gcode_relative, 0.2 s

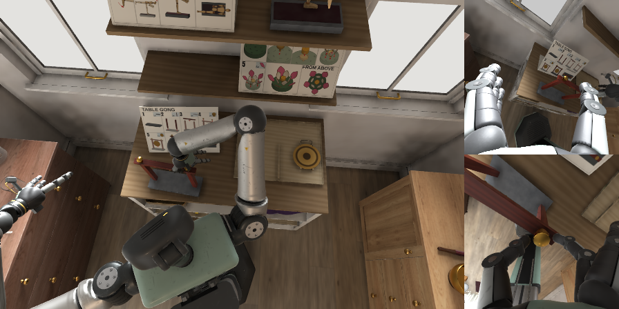R 434 -109 320, 0 0 -100, 10 -99 0, 38, tips 0 -29 145, 23 103 129, 0 27 146, -23 101 131. L 522 364 505, 64 -51 -58, -31 -85 42, 126, tips 0 76 145, 23 -74 147, 0 -74 147, -23 -74 147. Base. Camera -46 -120 1479, 36 -16 -92, -42 -91 0

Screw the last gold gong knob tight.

T1 G91 G1 X0.6 Y-0.2 Z-0.6 A0.3 B-0.3 C23.4 S37.6
